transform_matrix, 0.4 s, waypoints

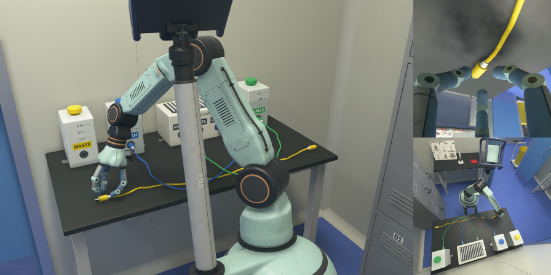R 324 362 829, -16 37 -92, -98 0 18, 37, tips 0 -26 146, 23 13 147, -23 13 146. Base. Camera -784 523 1521, 82 -39 -43, -43 -90 -1
matrix: -0.064 -0.985 -0.163 0.324 -0.929 0.000 0.369 0.362 -0.363 0.175 -0.915 0.829; gripper: 0.037; thumb: 0.000 -0.026 0.146; index: 0.023 0.013 0.147; middle: -0.023 0.013 0.146
base: 0.000 0.000 0.000

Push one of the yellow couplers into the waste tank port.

matrix: -0.071 -0.985 -0.159 0.324 -0.929 0.008 0.370 0.361 -0.363 0.174 -0.915 0.810; gripper: 0.036; index: 0.023 0.012 0.146; middle: -0.024 0.013 0.147
